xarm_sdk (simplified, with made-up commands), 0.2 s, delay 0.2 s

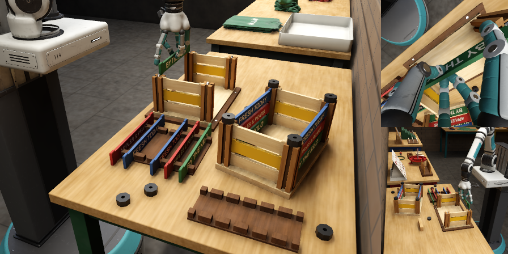R 386 282 177, 0 4 -100, 100 0 0, 4, tips 0 -10 145, 89 -29 145, 6 8 147, -6 8 146, -89 -29 145. Base. Camera 866 -762 558, -32 80 -51, 93 38 0
arm.set_servo_cartesian([386.5, 281.8, 177.3, 179.9, -2.5, 90.0])
arm.set_gripper_position(20)
arm.move_thumb(0.0, -10.3, 145.5)
arm.move_index(89.1, -29.2, 144.9)
arm.move_middle(5.5, 7.6, 146.6)
arm.move_ring(-6.2, 7.6, 146.2)
arm.move_little(-88.8, -28.9, 144.7)
base.move(0.0, 0.0, 0.0)

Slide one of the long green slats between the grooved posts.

arm.set_servo_cartesian([386.6, 281.0, 170.7, 179.8, -2.2, 90.0])
arm.set_gripper_position(29)
arm.move_thumb(0.0, 11.5, 130.1)
arm.move_index(89.1, -29.3, 144.8)
arm.move_middle(-6.6, -9.1, 132.8)
arm.move_ring(4.9, -8.4, 133.2)
arm.move_little(-88.8, -29.1, 144.6)
